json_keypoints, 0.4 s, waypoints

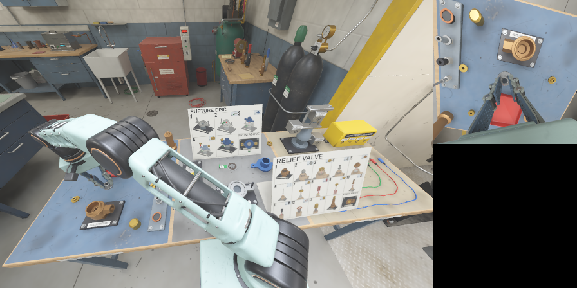R 373 569 1011, 0 0 -100, -46 89 0, 20. Base. Camera 0 126 1576, 69 -8 -72, -11 -99 0
{"arm": {"points": [372.9, 568.5, 1131.3, 382.2, 550.8, 1011.3, 363.7, 586.3, 1011.3]}, "base": [0.0, 0.0, 0.000]}

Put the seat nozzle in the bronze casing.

{"arm": {"points": [322.4, 591.4, 1156.8, 329.0, 578.3, 1036.8, 315.4, 604.4, 1036.8]}, "base": [-0.2, 0.0, 0.000]}
